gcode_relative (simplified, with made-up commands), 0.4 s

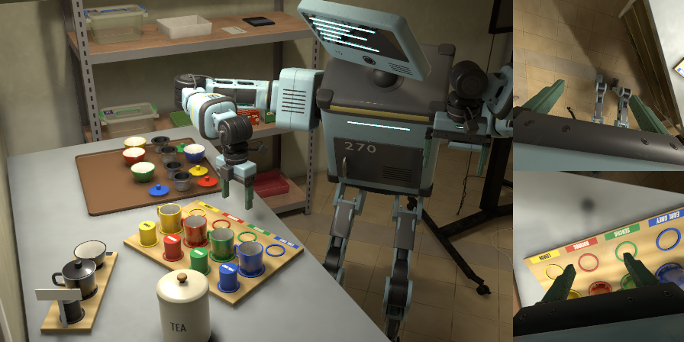R 394 -340 865, 0 0 -100, 43 90 0, 82. L 391 202 1058, 0 0 -100, 0 -100 0, 110. Base. Camera 1640 151 1654, -84 -29 -46, -33 94 0

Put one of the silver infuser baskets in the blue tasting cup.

T1 G91 G1 X-50.4 Y-79.8 Z-5.1 A-0.2 B-0.2 C-22.7 S81.6
